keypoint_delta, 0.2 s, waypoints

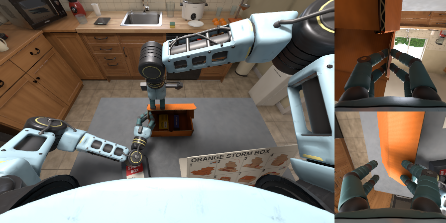R -38 385 306, -1 97 22, 1 22 -97, 49, tips 19 -34 131, 19 31 131, -19 32 131, -19 -34 131. L -101 517 305, 18 6 98, -98 4 17, 0, tips 19 6 130, 19 -7 131, -19 -9 130, -19 4 130. Base. Head 0 57. Camera 663, 0 84 54, 100 0 0

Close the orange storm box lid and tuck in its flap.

R500529477500480531501501527t500500500i500504500m500504500r500500500 L500499501500500501500500501t500482490i500530480m499531478r499474484 B500500500
